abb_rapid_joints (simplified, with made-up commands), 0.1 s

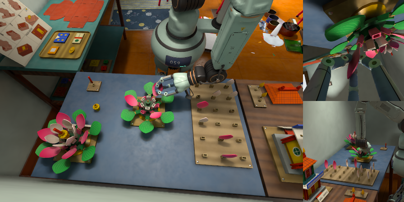R joints -19 40 133 -74 61 142, 301 -103 104, 3 -86 -51, 65 -37 67, 1, tips 0 -12 146, 5 4 146, -6 4 146. Torso joints 280. Base. Camera 687 -99 652, -50 -5 -86, -7 100 -1
MoveAbsJ [-18.7,40.2,133.1,-74.4,61.4,142.3], v10, fine, tool0;
g_MoveTo 0.9;
Set_thumb [0.0,-11.6,146.2];
Set_index [5.1,4.0,146.3];
Set_middle [-6.3,3.9,145.9];
Set_torso [279.9];
Set_base [0.0,0.0,0.0];

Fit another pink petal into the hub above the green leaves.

MoveAbsJ [-18.2,41.1,132.5,-75.2,61.2,142.6], v50, fine, tool0;
g_MoveTo 0.0;
Set_thumb [0.0,-3.9,142.4];
Set_index [-6.0,-3.0,139.1];
Set_middle [2.9,-1.7,139.8];
Set_base [0.0,-0.2,0.0];
